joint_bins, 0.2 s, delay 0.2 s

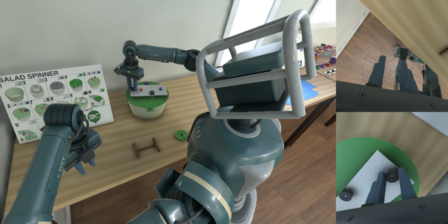R joints 102 22 -93 63 -81 97 -59, 576 -145 159, 0 0 -100, 98 18 0, 24. L joints 120 68 -98 119 -70 103 -128, 360 292 200, 0 1 -100, 0 -100 -1, 24. Torso joints 377. Base. Camera 39 401 695, 36 -64 -68, -83 -56 9

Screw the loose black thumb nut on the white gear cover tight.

130 127 125 128 130 127 217 0 128 128 128 128 128 128 128 57 128 128 128 128
